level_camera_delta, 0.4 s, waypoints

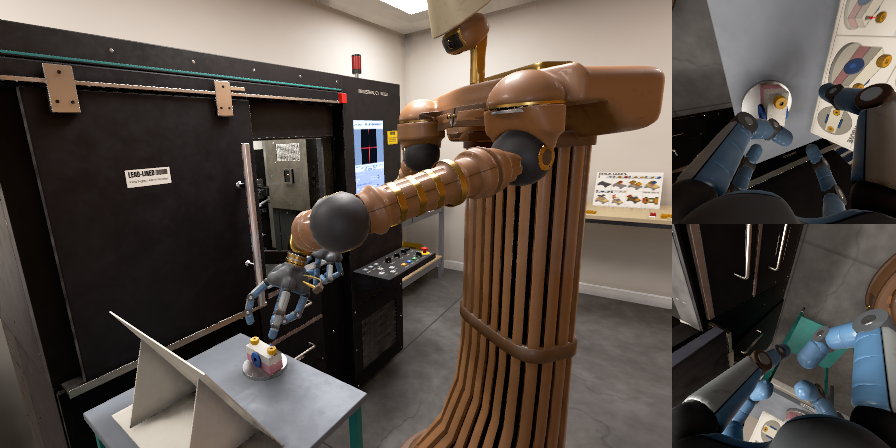R -108 544 1379, -37 93 -1, 37 14 -92, 14, tips 0 0 179, 35 0 132, 0 34 132, -34 0 132. L -202 496 950, -37 89 -27, 15 -23 -96, 123, tips 0 77 179, -3 0 157, 0 -66 181, -66 0 180. Base. Camera 1492, -1 22 98, 100 5 0

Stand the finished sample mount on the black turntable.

R500500500500500500499t500500500i500500500m500500500r500500500 L498515522493471536508t500500500i491500491m500492499r490500499 B500500500
